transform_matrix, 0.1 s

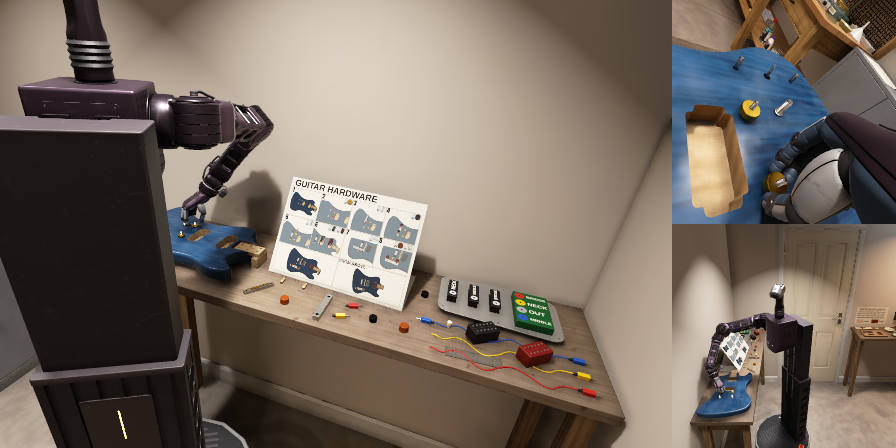R 467 -72 64, -1 0 -100, -22 97 0, 13, tips 12 25 104, 20 52 105, 5 51 105, -8 34 54, -18 33 48. Base. Camera -737 -281 657, 88 -20 -44, -19 -98 7
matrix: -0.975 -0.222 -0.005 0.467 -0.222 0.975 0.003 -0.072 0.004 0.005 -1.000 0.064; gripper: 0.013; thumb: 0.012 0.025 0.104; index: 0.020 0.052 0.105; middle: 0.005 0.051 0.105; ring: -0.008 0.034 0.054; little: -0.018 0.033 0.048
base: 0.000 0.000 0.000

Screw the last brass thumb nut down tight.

matrix: -0.984 0.176 -0.004 0.466 0.176 0.984 -0.002 -0.072 0.004 -0.003 -1.000 0.065; gripper: 0.001; thumb: 0.014 0.036 0.101; index: 0.018 0.045 0.103; middle: 0.005 0.045 0.103; ring: -0.008 0.034 0.052; little: -0.018 0.033 0.046
